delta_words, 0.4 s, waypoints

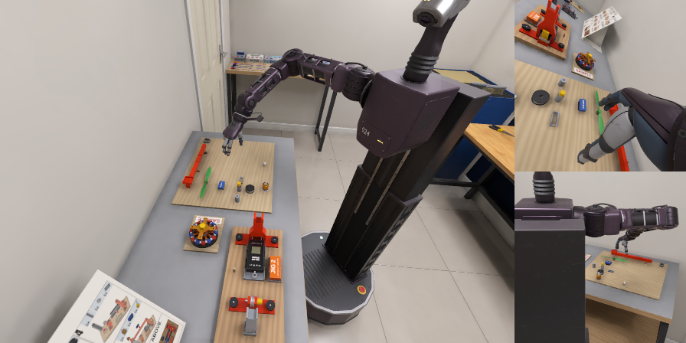R -73 609 831, 0 100 0, -61 0 -79, 78, tips 12 -6 104, 20 85 105, 5 85 105, -8 34 55, -18 33 50. Base. Camera 1614, 3 66 75, 100 -4 0

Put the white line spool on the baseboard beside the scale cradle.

R down 96 open 1t500500500i500499500m500500500l500500500
